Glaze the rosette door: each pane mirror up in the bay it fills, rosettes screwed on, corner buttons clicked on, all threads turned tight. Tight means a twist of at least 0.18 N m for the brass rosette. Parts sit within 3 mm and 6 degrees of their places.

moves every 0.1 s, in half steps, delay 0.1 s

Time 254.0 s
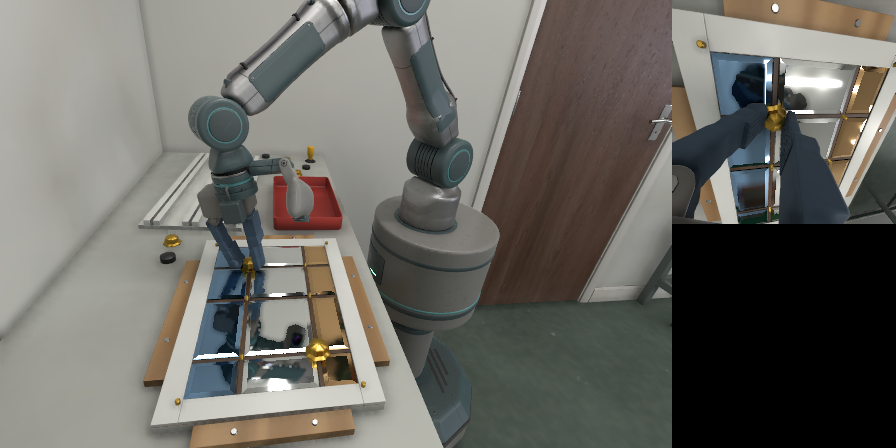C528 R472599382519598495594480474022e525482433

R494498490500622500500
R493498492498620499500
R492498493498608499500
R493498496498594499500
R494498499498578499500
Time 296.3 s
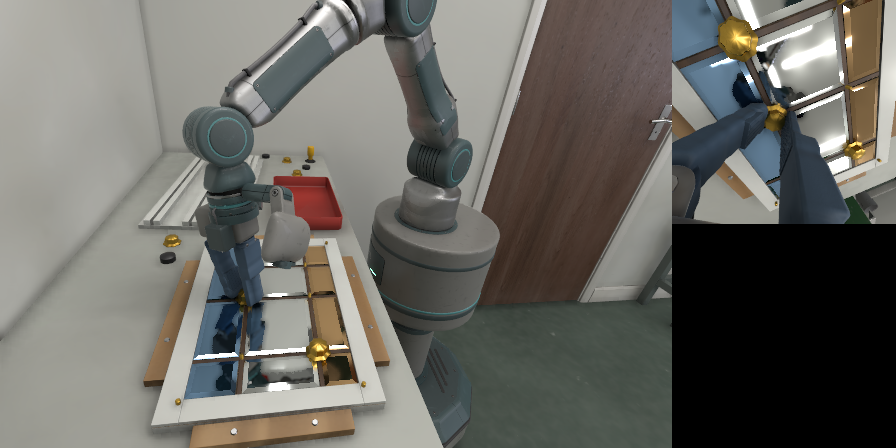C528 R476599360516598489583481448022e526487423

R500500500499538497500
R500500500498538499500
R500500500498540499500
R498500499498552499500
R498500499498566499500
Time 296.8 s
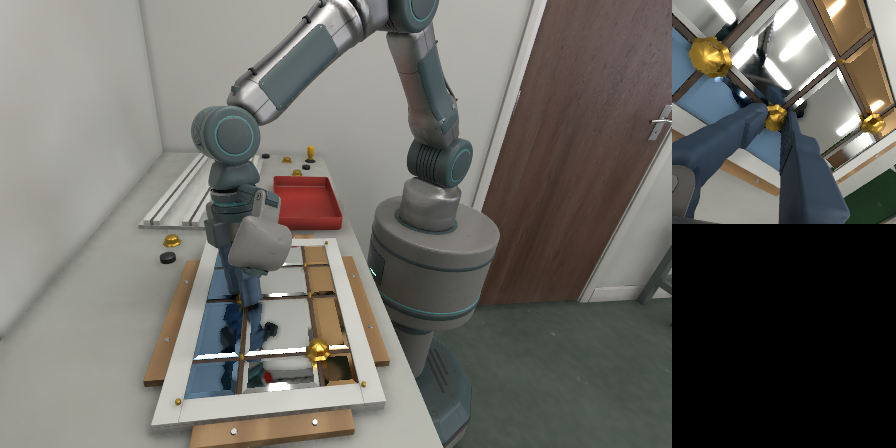C528 R475599359511598484559481422022e527485424

R496500498498570499500
R498500499498562499500
R500500500498546499500
R500500500498532499500
R502500501498524499500
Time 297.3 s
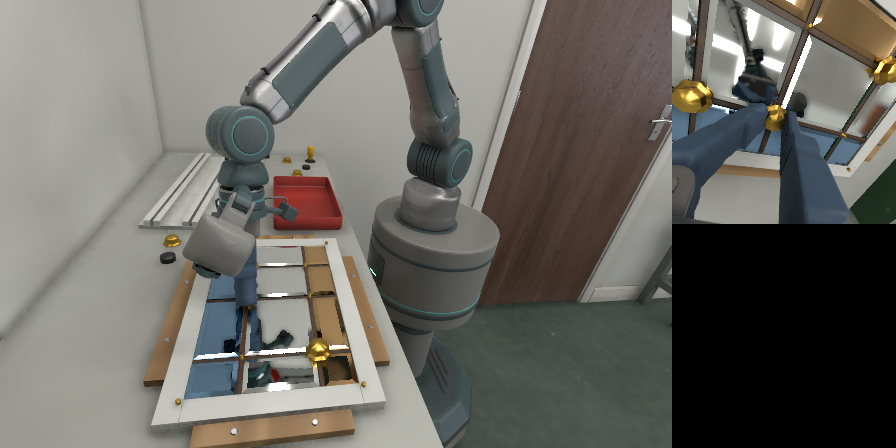C528 R473599359503598481518481404022e529483426

R502500501498520499500
R502500501498520499500
R502500501498524499500
R499500502498536499500
R499500502498550499500
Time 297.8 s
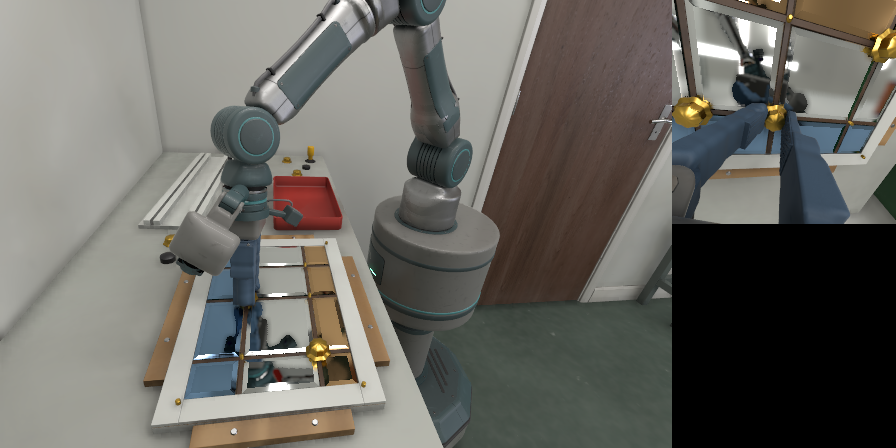C528 R473599359499598481497481402022e531482426

R496500503498558499500
R496500503498558499500
R499500502498546499500
R501500503497532501500
R502500501497522501500
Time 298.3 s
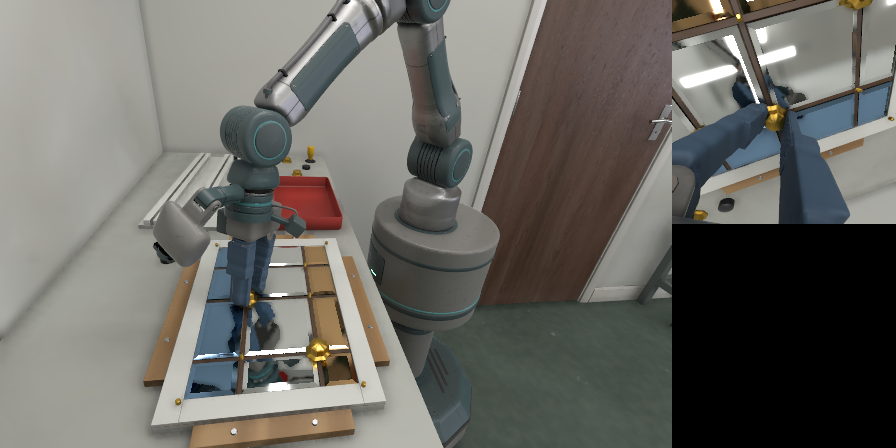C528 R471599359491598483458481411022e532482426

R502500501497520501500
R502500501497522501500
R502500501497522501500
R502498501500494500500
hold
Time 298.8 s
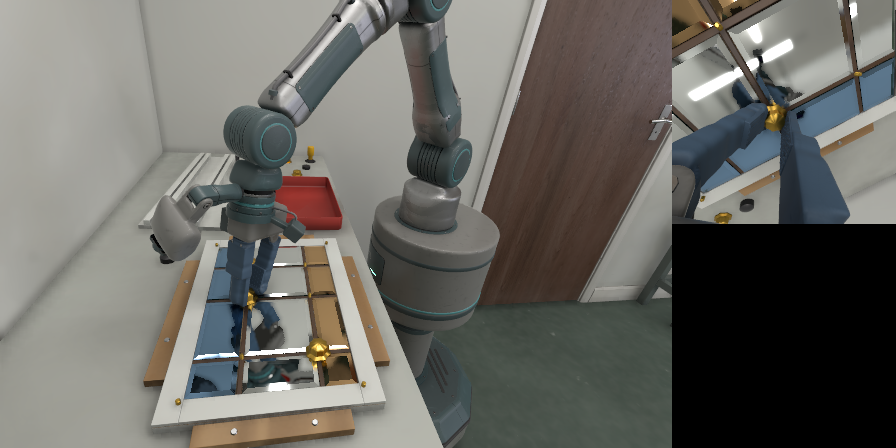C528 R471599359489598484448481417022e533481426

hold
hold
hold
R501498503499506502500
R501498503499514502500
hold
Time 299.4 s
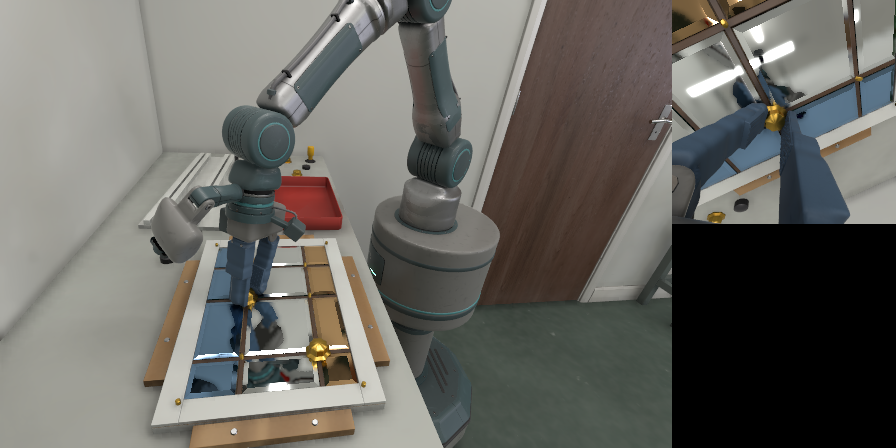C528 R471599359489598484448481417022e533481426

R502498501498506499500
hold
hold
R501498503499510502500
R501498503499516502500
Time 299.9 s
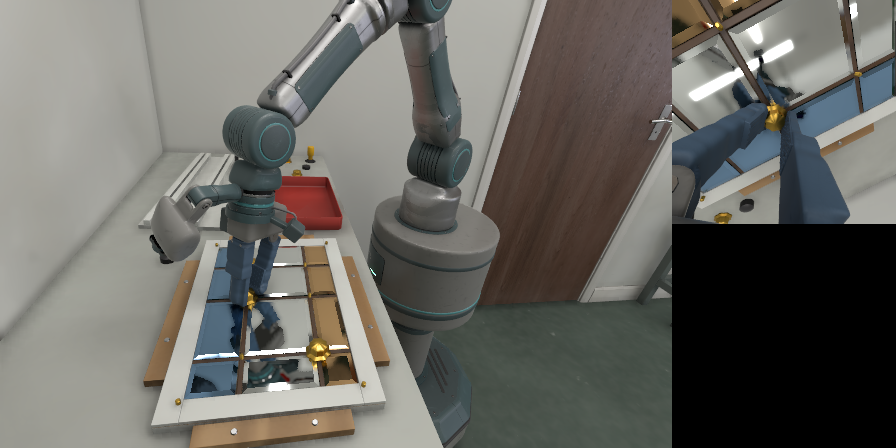C528 R471599359489598485445481419022e533481426

hold
hold
hold
R501498503498510499500
R501498503498516499500
R501498503499514502500
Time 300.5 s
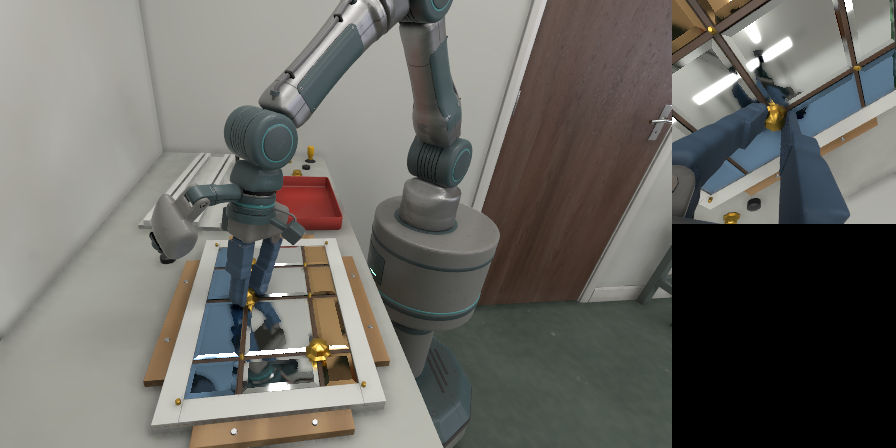C528 R471599359488598485440481422022e533481426

hold
hold
hold
R502496501498502499511
hold
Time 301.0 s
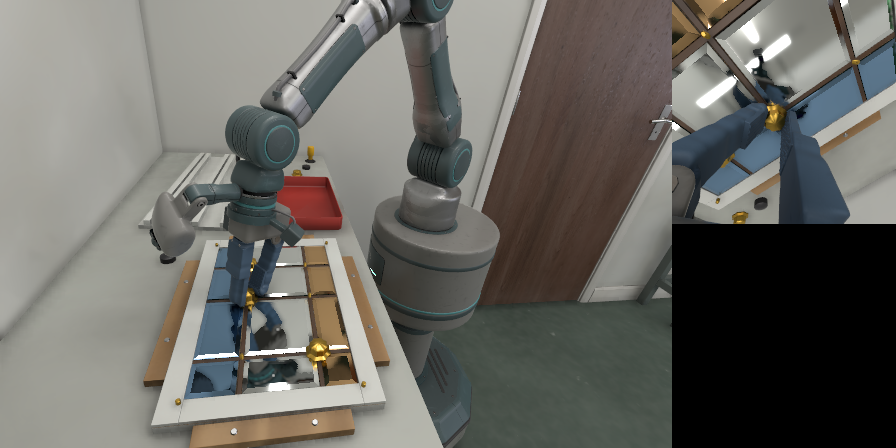C528 R471599359487598486436481426022e533481426

hold
hold
hold
hold
R501490503
R499478502
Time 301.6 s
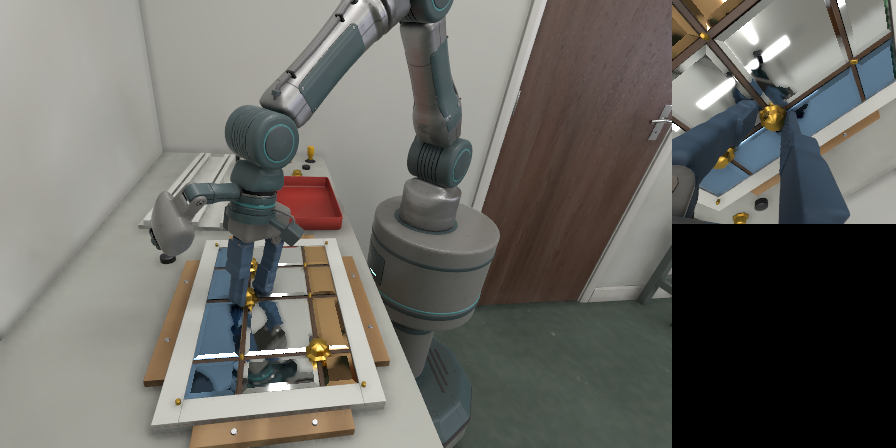C528 R471599359487598486435481426033e534481426

R487464511499490502503
R468458530499472502500
R444460554499448502508
R428464570500428500500
R424472577500412500500
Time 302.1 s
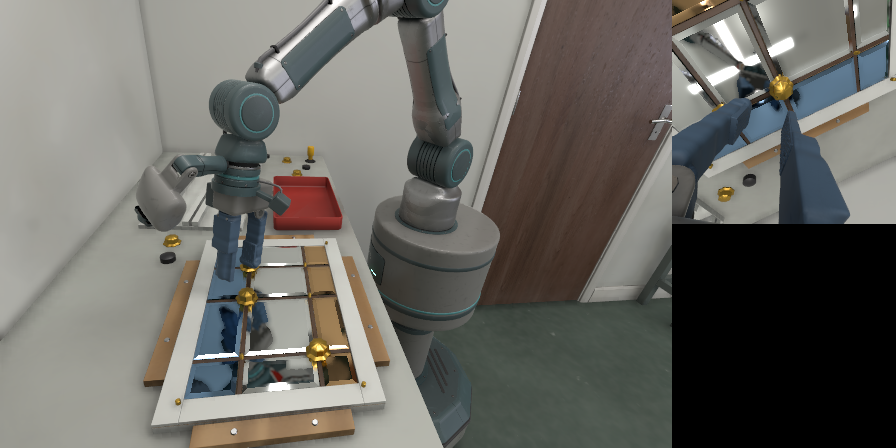C528 R461590368492598482461480410041e531480432

R430484574498400499500
R439492567497394501500
R441498563497394501500
R439500567499394502500
R431508576500396500500
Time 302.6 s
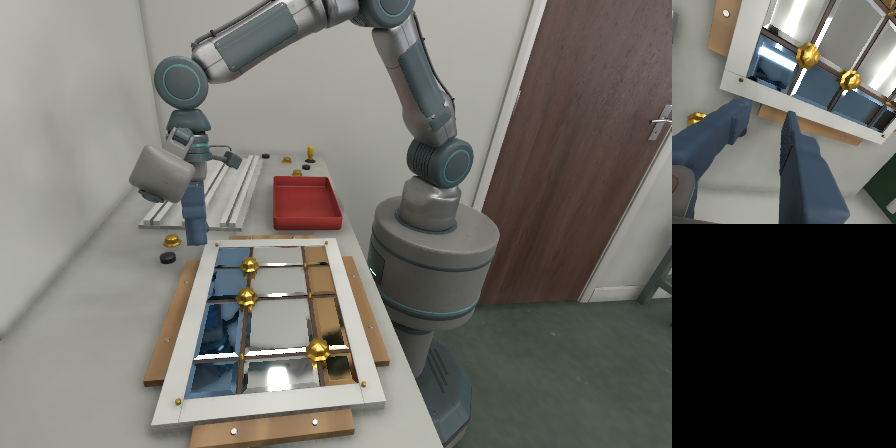C528 R444588385510598481545478413041e516487438

R427518581500402500500
R425526580498418499500
R441530563500440500500
R465530540500466500500
R489524517502484501500
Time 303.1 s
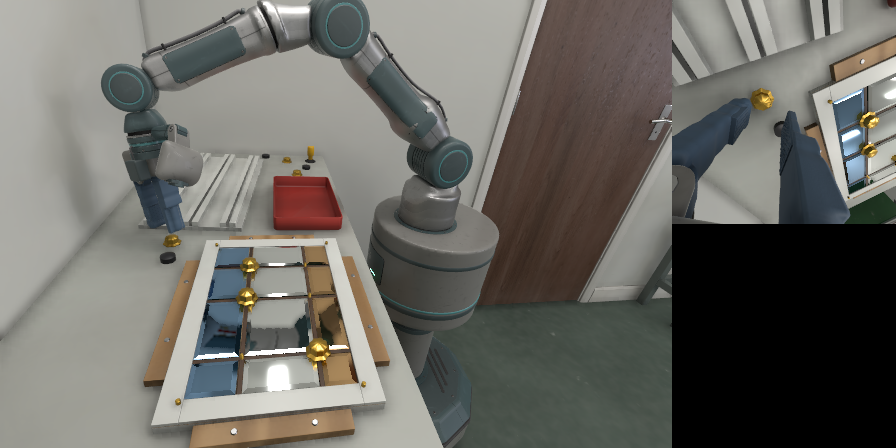C528 R429594401520597489586477455041e502498440

hold
hold
hold
hold
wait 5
R502500505500492500496
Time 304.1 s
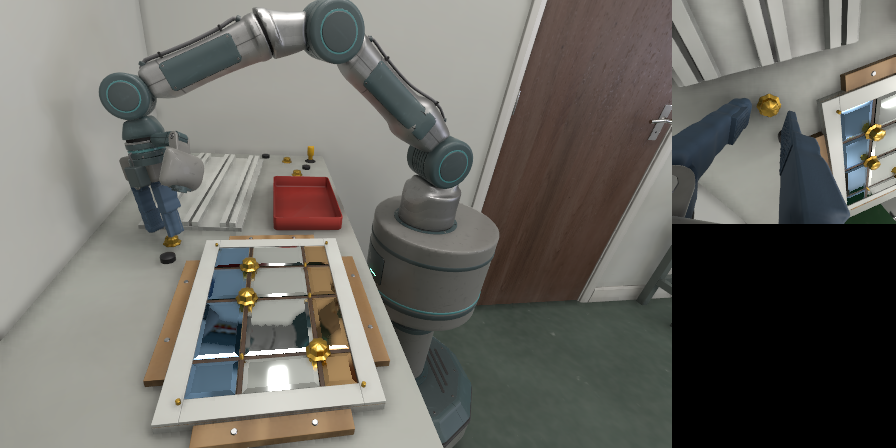C528 R428597402520597490588478458041e499501440

R502506508500480500490
R502516513500468500500
R503522515500462500500
R502522513500472500500
R501518507
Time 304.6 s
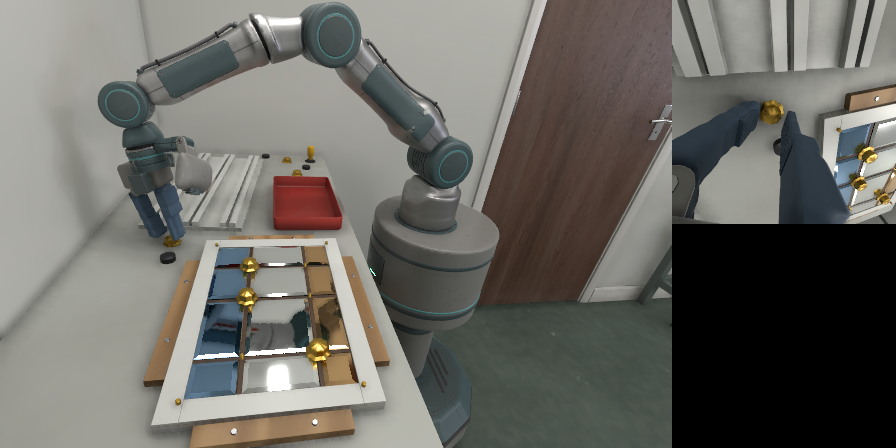C528 R428601405522597495595477480031e498503439

R501512503
R502508501500500500489
hold
hold
R502498501500500500495
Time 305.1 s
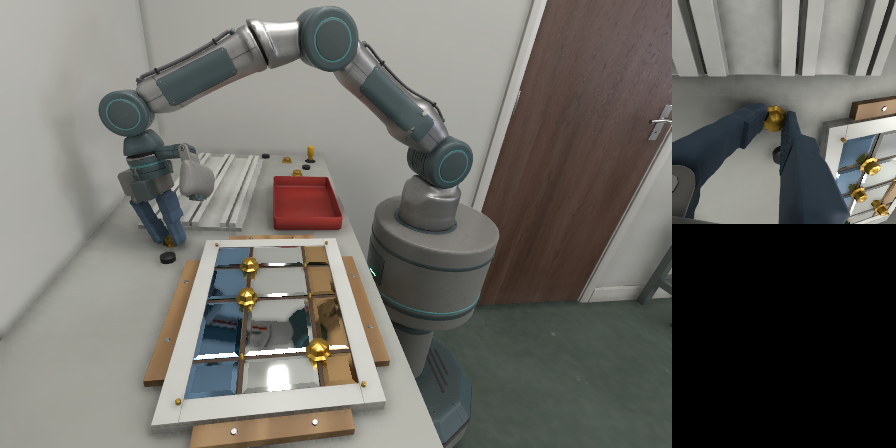C528 R428603405522597495596477481023e497504439

R502496501
R502484501
R504468500500498500500
R514448487499482502500
R527434471499462502500
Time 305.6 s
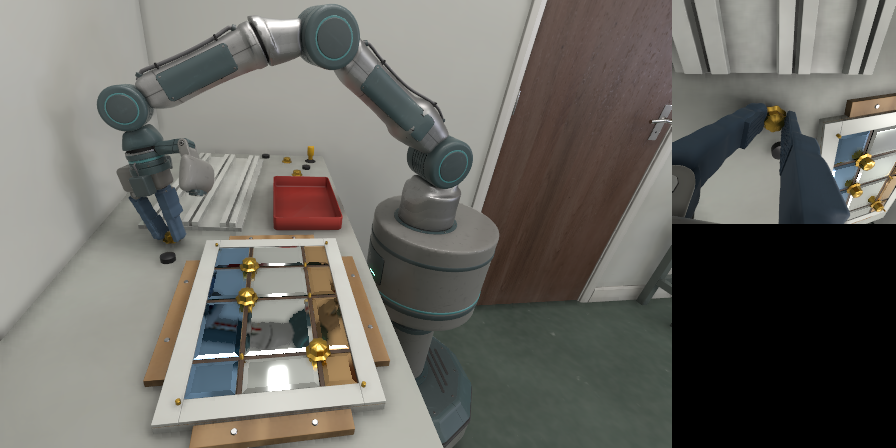C528 R429598404522597496596477485023e499502439

R546422450502436501500
R556418435502418501500
R568430421501404498500
R571448416501398498500
R573472412501396498500
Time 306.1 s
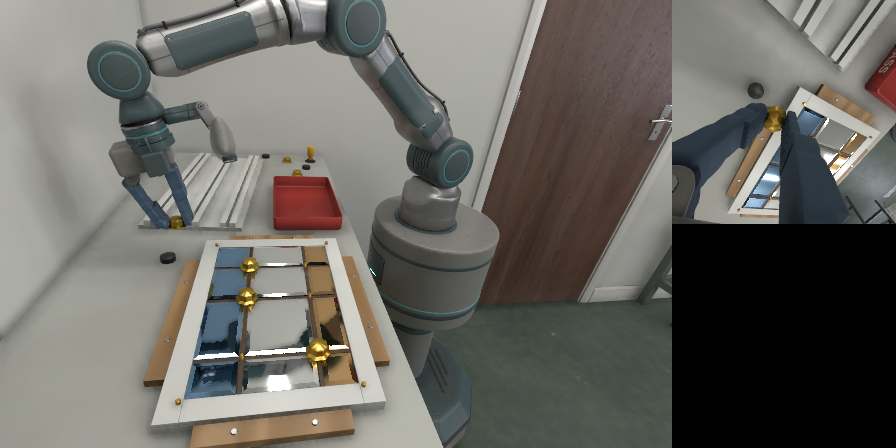C528 R442581387519597512583478551023e509496428

R574488410500396500500
R575496409500396500500
R575498409499396502500
R573498408499398502500
R573502408500398500500
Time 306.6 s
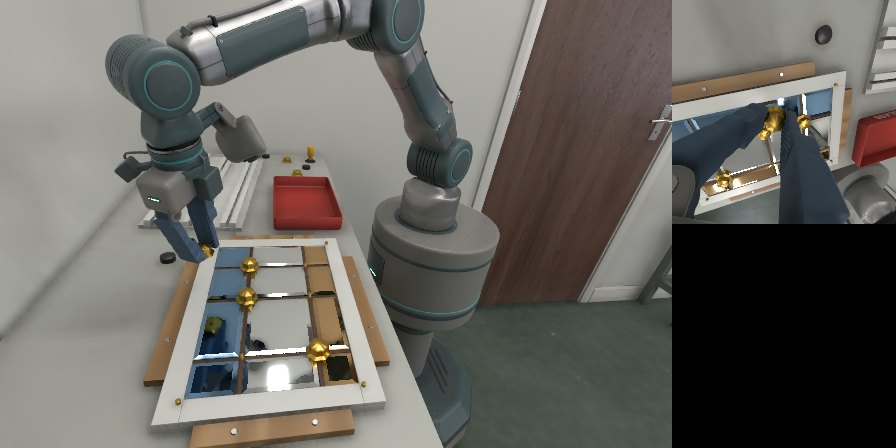C528 R458580366504597522519477596023e520494417

R570514408500396500500
R568526412498396499500
R562532420498406499500
R552534433497418501500
R534536455497446501500
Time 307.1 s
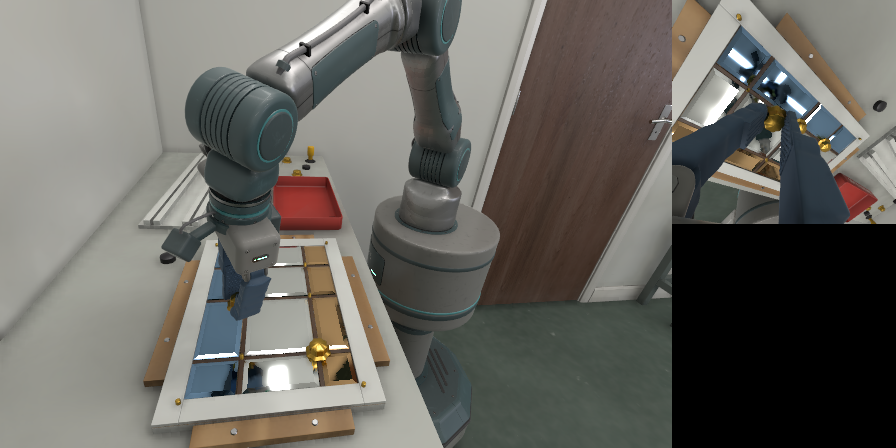C528 R476587342485597517435477572023e534493407

R519530478497472501500
R506516494498492499500
hold
R501496503500500500500
hold
hold
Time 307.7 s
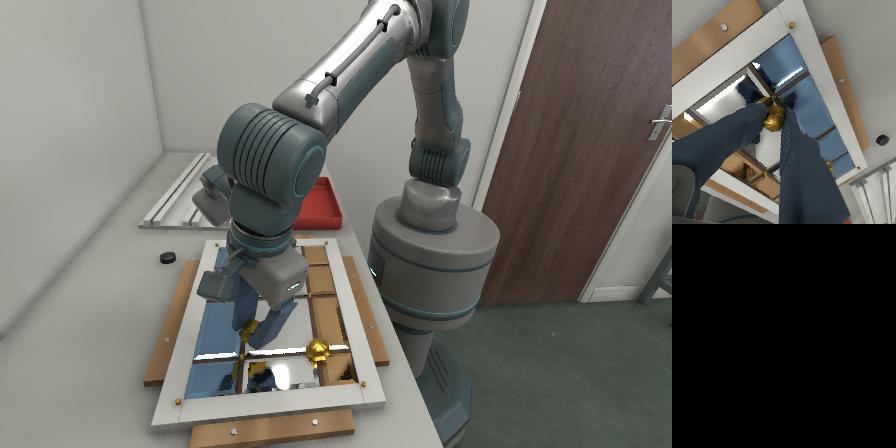C528 R478592339483597515426477563023e535494405

R504496502500500500490
hold
R501496503
hold
hold
hold
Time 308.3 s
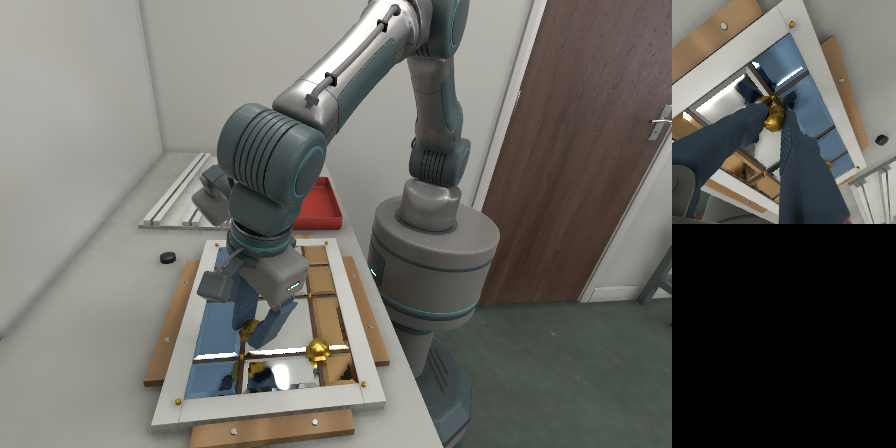C528 R478592339483597515426478563022e535494405

R499500497
R495506493
R489514487
R486518483498500499500
R489518487
R494512494
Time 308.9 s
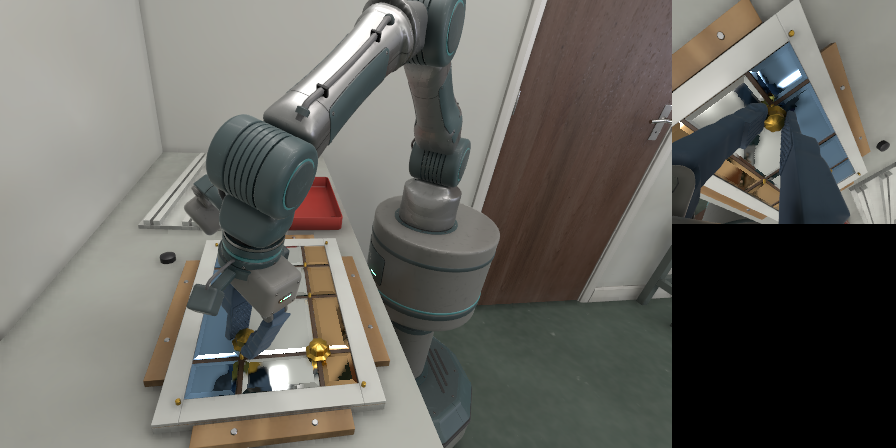C528 R476594336483598515426478563022e533497403

R498508499
R502506501
R502506501
R501506503500504500500
R502502505500522500500
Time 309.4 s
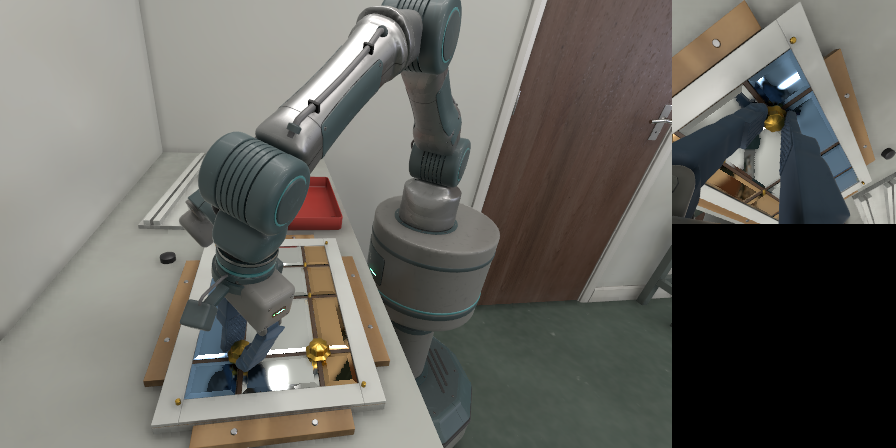C528 R475598335483598514426478564022e532499401

R505500507500548500500
R509500509500580500500
R511500508500604500500
R514500508500616500500
R515500506500620500500
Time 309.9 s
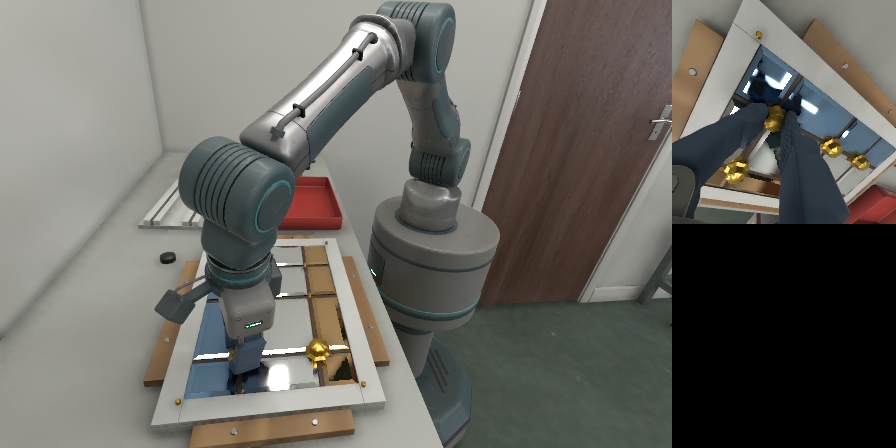C528 R477598336494598521474478594022e528504398

R515500501500620500500
R516500500498620499500
R515500497498620499500
R515500494498620499500
R511500492501620498500
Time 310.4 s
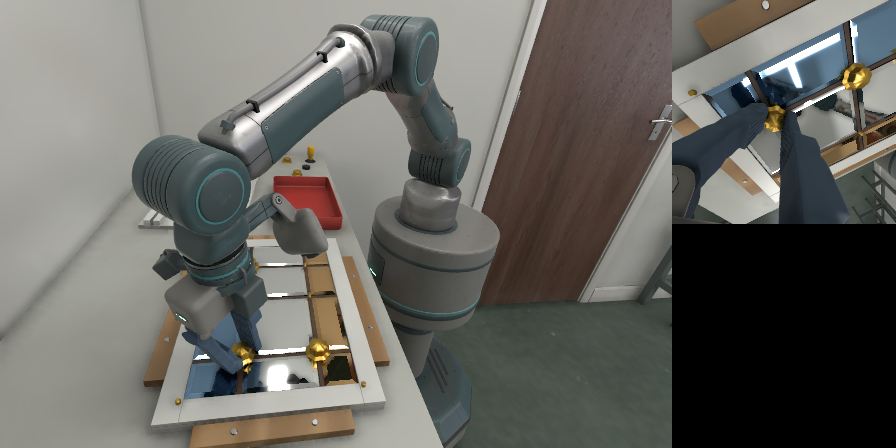C528 R480598335515598515567479571022e524507400

R509500491499620497500
R506500489498620499500
R504500489499620497500
R502500488499620497500
R500500488499618497500
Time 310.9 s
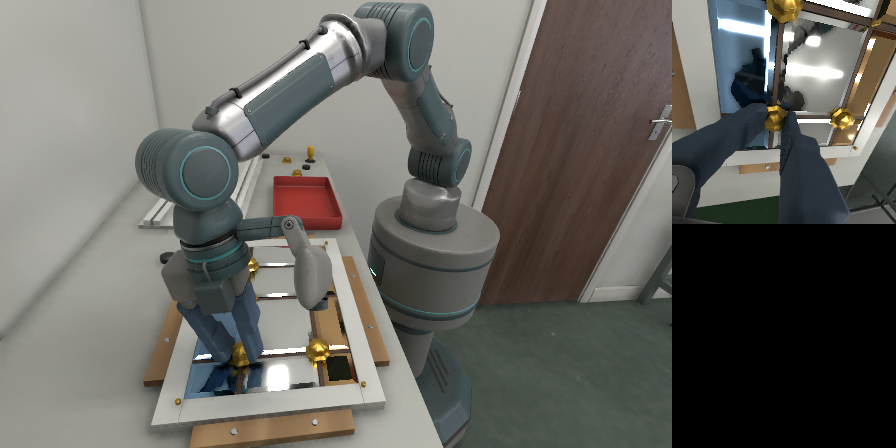C528 R481598332521598495595479478022e524500406

R497500489499618497500
R493500492498618499500
R490500493498620499500
R489500494498620499500
R488500498498618499500
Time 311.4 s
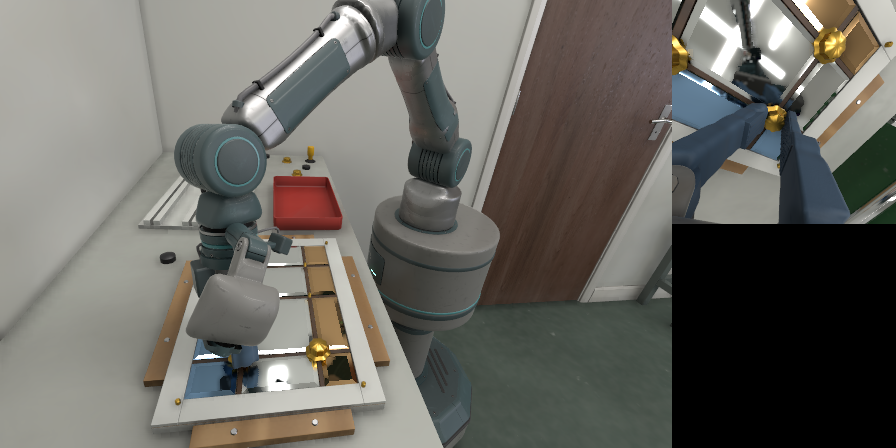C528 R479598330506598480531479407022e529493411

R488500500498618499500
R489498503496616498500
R488498505496614498500
R491496509497614501500
R492496511499614502500
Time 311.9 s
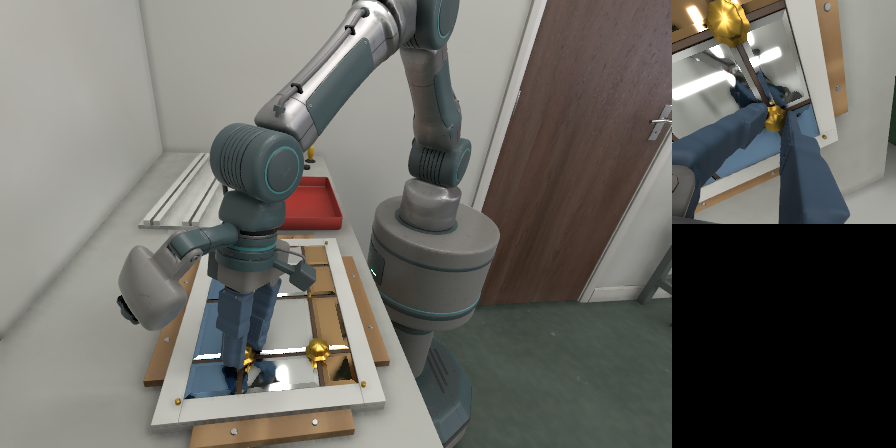C528 R476598330487598483438479425022e533491410

R493496512499614502500
R495494513498616499500
R498494512497600501500
R499492511499576502500
R501492507499544502500
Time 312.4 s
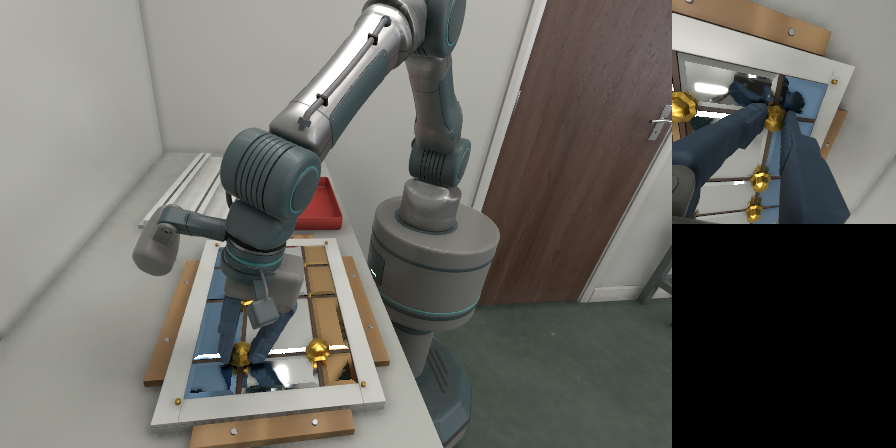C528 R474598333478598501402478505022e534494405

R500492504500520500500
hold
hold
R501496503
hold
R501496503500500500500
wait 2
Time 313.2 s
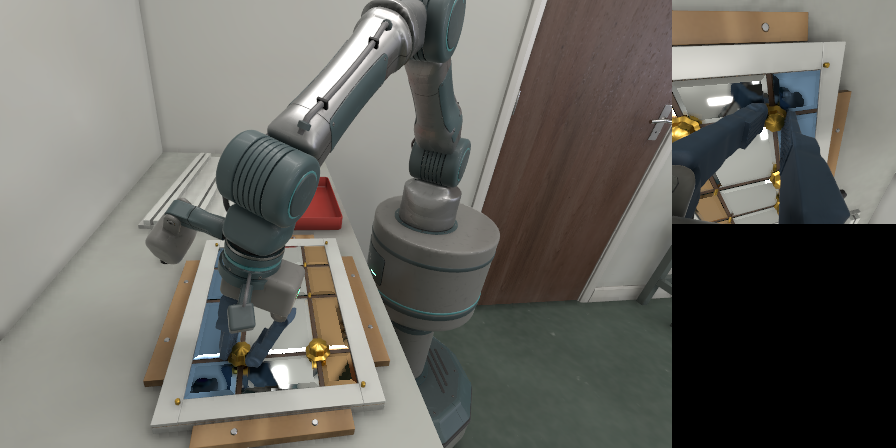C528 R474598333479598504404479518022e534495405

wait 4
R501496503500500500511
hold
hold
hold
R500498500499488502500
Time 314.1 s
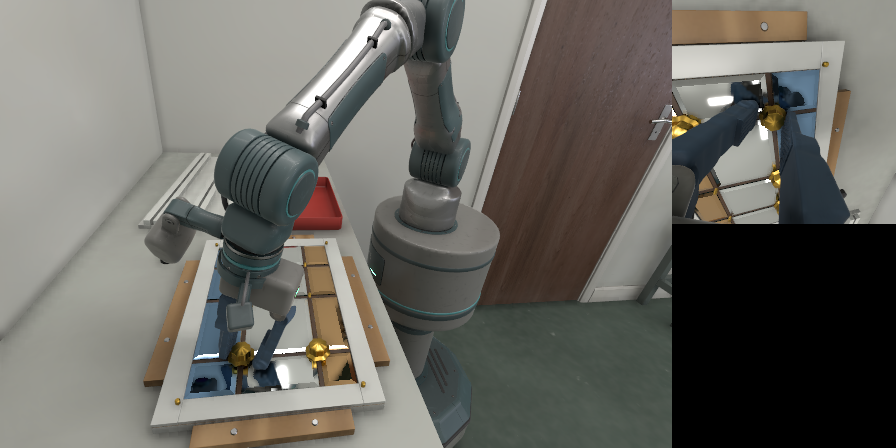C528 R474598333479598504404479518033e534495405

R496496498500466500500
R496494495499438497500
R500494488499408497500
R505496487500388500500
R512496486499378502500
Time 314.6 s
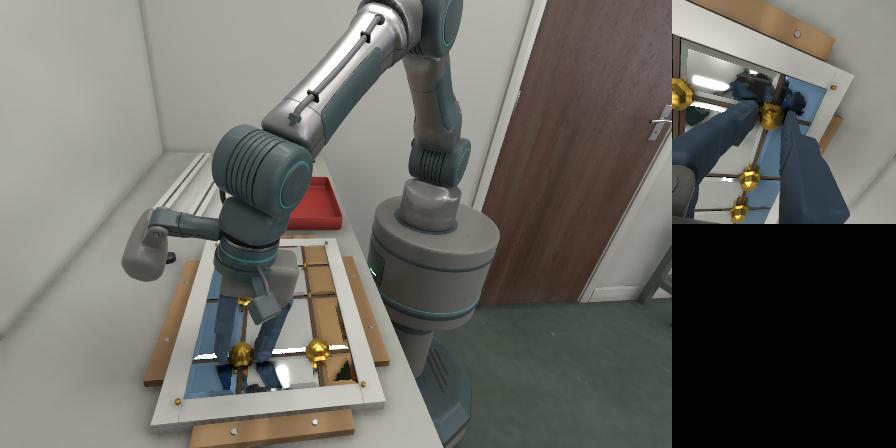C528 R474598331482598492410480461033e533493408

R513496489499378502500
R514496492500378500500
R517496493500378500500
R518498496500376500500
R520498502498376499500
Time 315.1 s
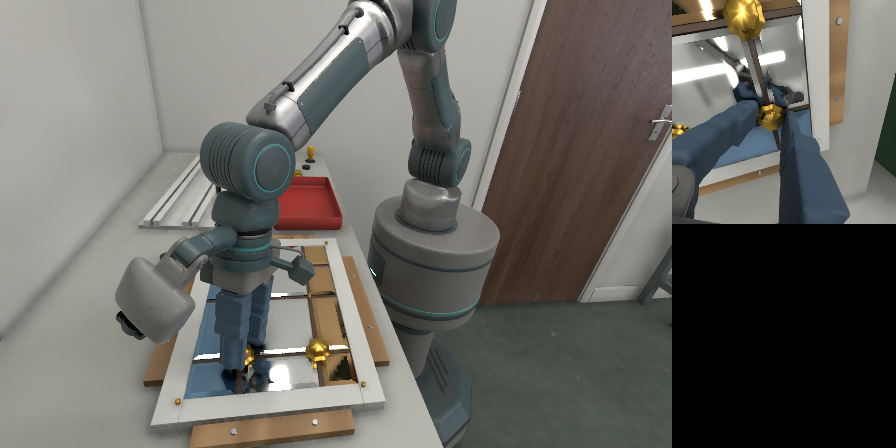C528 R477598329497598481490480402033e530492410

R519498506500378500500
R518496510500378500500
R517496511500378500500
R515498515500378500500
R511498517500378500500
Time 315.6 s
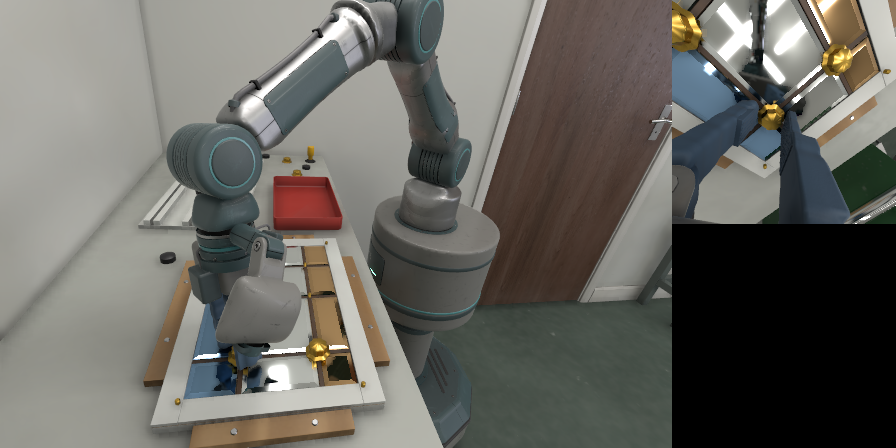C528 R481598330515598488580481443033e526498407

R508498518500378500500
R503498520503378499500
R500498521503378499500
R497496519502378501500
R495498518500378500500
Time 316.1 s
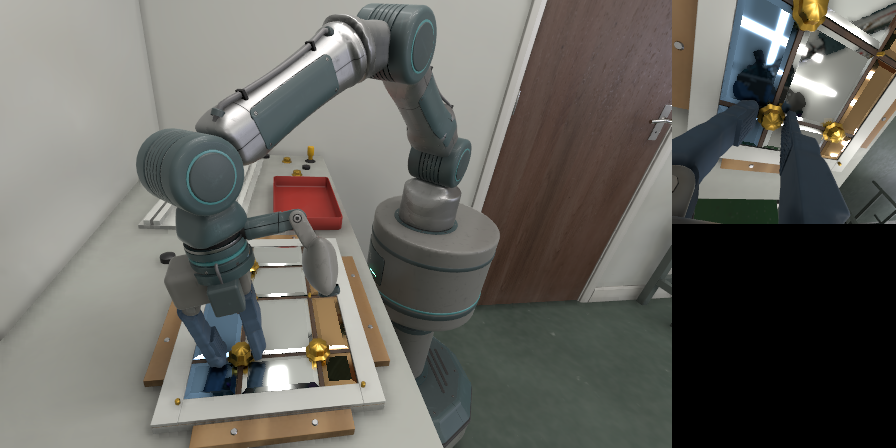C528 R481598335518598508589480542033e524504402

R491498516500378500500
R486498513502378501500
R485496510501378503500
R485496506501378503500
R486496501501378503500
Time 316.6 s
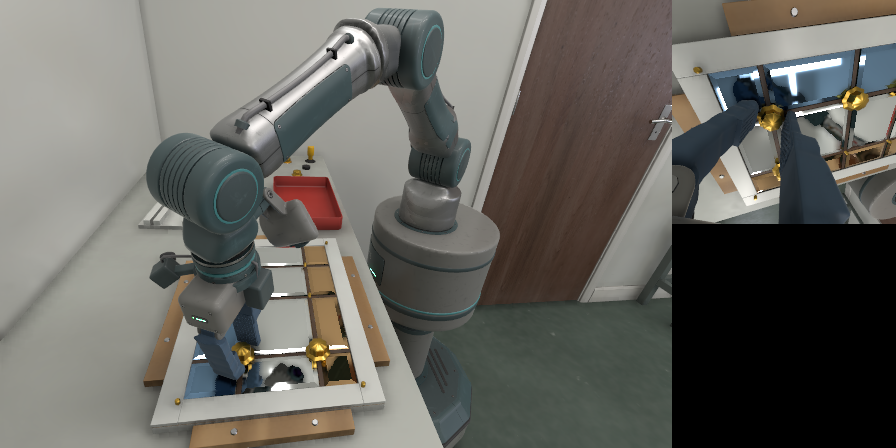C528 R478598337501598519507481598033e528504400

R486498497502390501500
R491500495500412500500
R496500495500442500467
R499498497499470502500
hold
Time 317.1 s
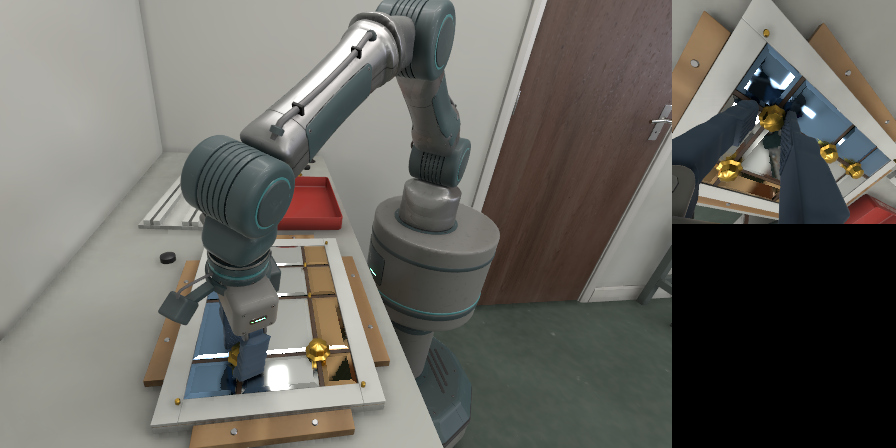C528 R476598336489598517445480581023e531501400

hold
hold
hold
R503496504500512500500
R504496505500534500500
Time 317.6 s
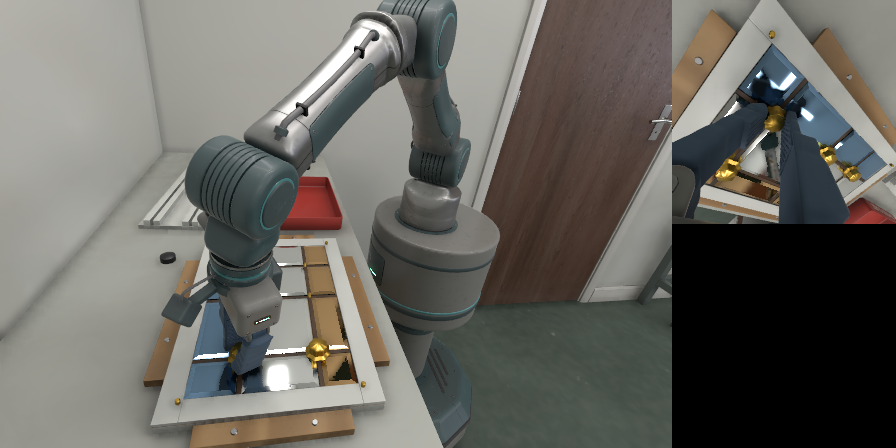C528 R476598336489598517446480582022e531501400

R509496505500564500500
R512496507498592499500
R514496503498612499500
R515496501500620500500
R514496499500622500500
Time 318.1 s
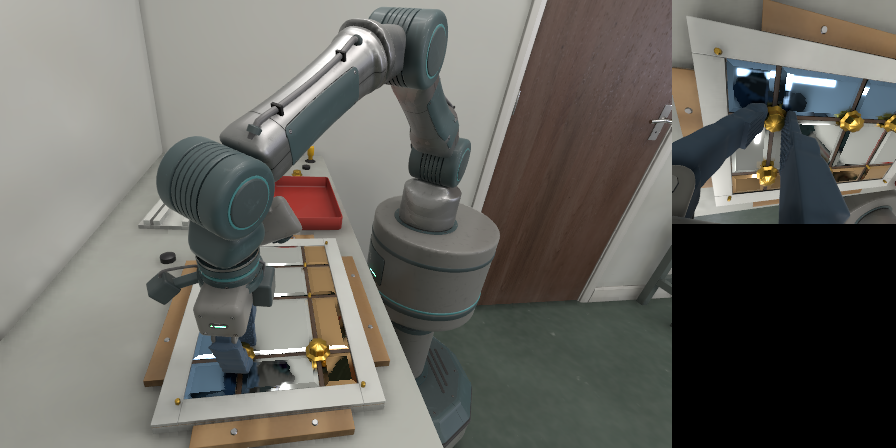C528 R478598336504598519520480596022e527505399

R514496496498622499500
R513496493498622499500
R511496492498622499500
R508496489498622499500
R506496489498622499500
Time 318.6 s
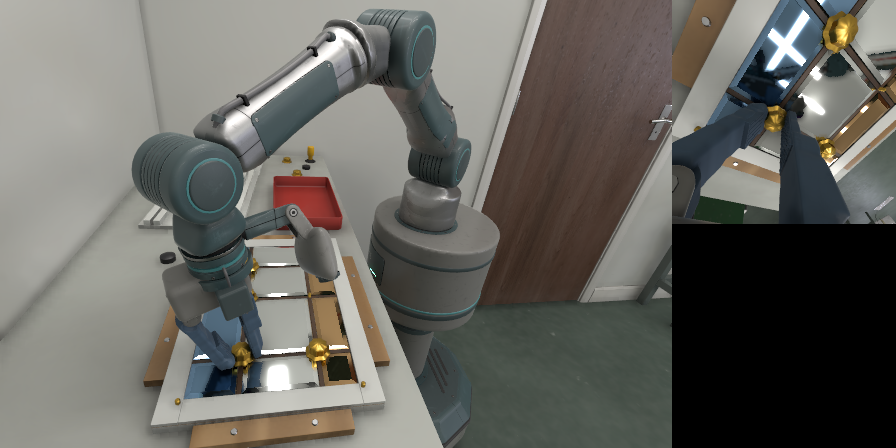C528 R481599334518598508590481539022e524505401

R502496488498622499500
R500496488499622497500
R497496489499622497500
R494496490498622499500
R490496493498622499500
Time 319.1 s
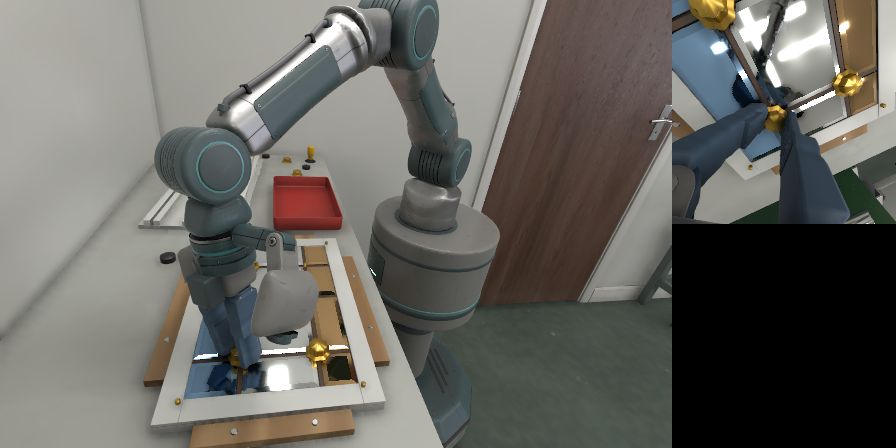C528 R480599331514598486572480433022e526497408

R489496494498622499500
R488496498498622499500
R488498500498622499500
R487498502498620499500
R488498505498620499500
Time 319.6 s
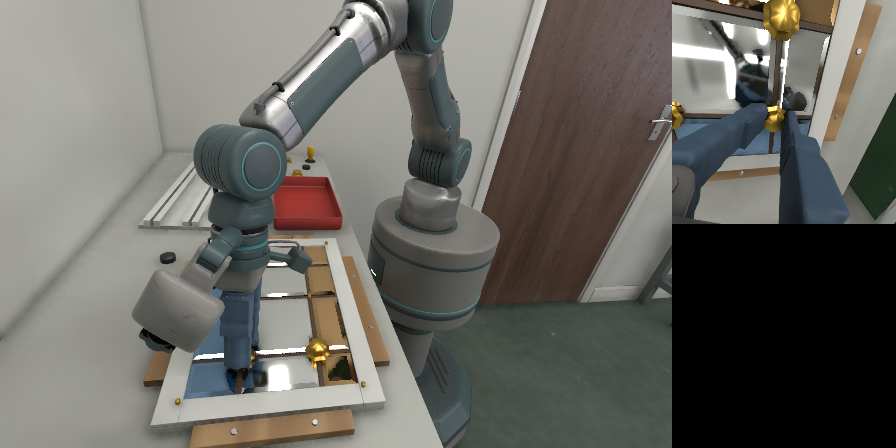C528 R477599330495598481477480405022e531492410

R489498508498618499500
R492498511498616499500
R493498512498616499500
R495498513498620499500
R499498515499614502500
